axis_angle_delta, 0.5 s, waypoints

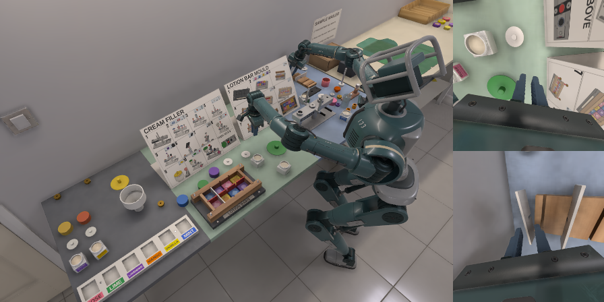R 530 -632 40, 29 -9 -95, -91 29 -30, 25. L 568 43 94, -1 0 -100, 65 -76 0, 13. Base. Camera 283 1017 1056, 28 -62 -73, -93 -37 -5

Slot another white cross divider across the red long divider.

right position: -0.2 0.1 -0.3; rotation: -0.98 -0.17 0.00 0.5; gripper: 0.0
base: 0.0 0.0 0.0
